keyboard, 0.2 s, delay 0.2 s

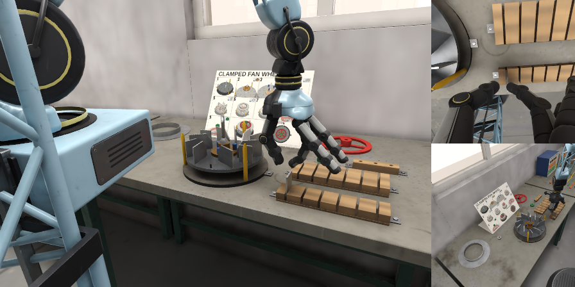R 160 292 648, 0 100 -1, 81 -1 -59, 13, tips 0 -20 176, 30 125 157, 0 17 178, -30 123 158. Base. Camera 400, -2 35 94, 100 6 0

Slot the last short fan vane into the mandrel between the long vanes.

> f11 x1
